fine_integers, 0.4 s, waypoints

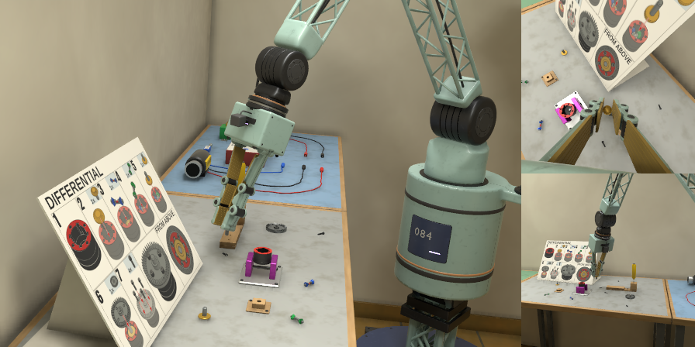R 857 -138 100, 35 -7 -93, -16 -99 1, 21. Base. Camera 1839 758 584, -74 -61 -28, -65 76 7
85748,-13779,10008,30392,-2431,5659,2110,0,0,0

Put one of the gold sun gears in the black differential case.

85938,-4743,11816,30782,-910,5674,0,-5,3,0
